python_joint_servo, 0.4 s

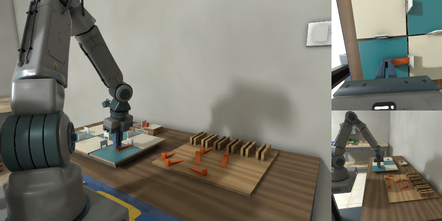R joints -50 27 -30 126 -132 -33 71, 430 208 885, 3 21 -98, 100 0 3, 7. Torso joints 504. Base. Camera -132 -457 1202, 78 59 -21, 60 -80 -2
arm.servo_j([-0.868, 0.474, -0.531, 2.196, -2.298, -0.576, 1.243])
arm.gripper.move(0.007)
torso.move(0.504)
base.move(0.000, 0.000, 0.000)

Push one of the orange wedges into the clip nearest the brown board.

arm.servo_j([-0.831, 0.536, -0.529, 2.112, -2.297, -0.622, 1.235])
arm.gripper.move(0.001)
